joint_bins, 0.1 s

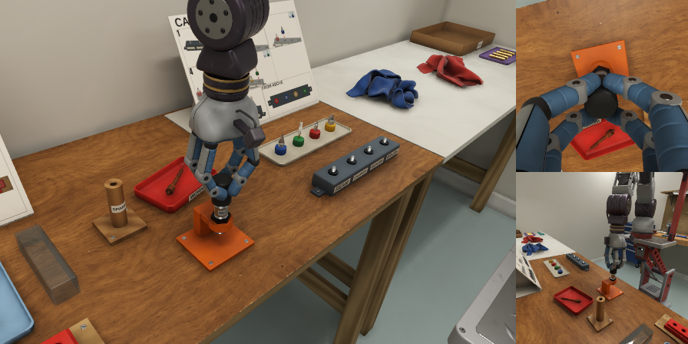R joints -23 37 116 0 26 -56, 645 193 136, 1 1 -100, 19 98 1, 1, tips 19 -8 145, 18 9 145, -18 8 145, -18 -10 145. Torso joints 554. Camera 272 513 500, 56 -60 -57, -69 -72 8

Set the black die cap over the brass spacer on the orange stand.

128 128 128 128 128 170 0 128 128 128 128 128 128 128 128 128 128 128 128 128
